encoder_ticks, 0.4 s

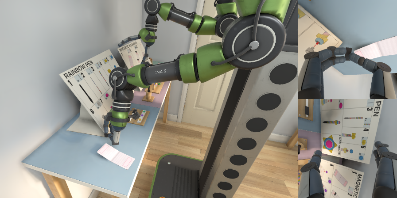R joints -10 -17 124 4 -105 -10, 427 -126 270, 61 29 -74, 70 24 67, 126, tips 0 -75 146, 12 74 147, -12 74 147. L joints -7 -14 84 -26 -77 -30, 392 229 43, 43 -7 -90, -56 76 -33, 5, tips 0 11 128, 12 -11 130, -12 -11 130. Torso joints 808. Base. Camera 148 610 463, 20 -84 -50, -96 -26 4
1931,1855,3455,2090,849,1929,126,0,-75,146,12,74,147,-12,74,147,1970,1891,3006,1750,1172,1704,5,0,11,128,12,-11,130,-12,-11,130,808,0,0,2048

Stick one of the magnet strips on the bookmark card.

1931,1855,3455,2090,850,1929,126,0,-75,146,12,74,147,-12,74,147,2112,2116,2753,1914,865,1846,3,0,11,128,12,-10,129,-12,-9,129,808,0,0,2048
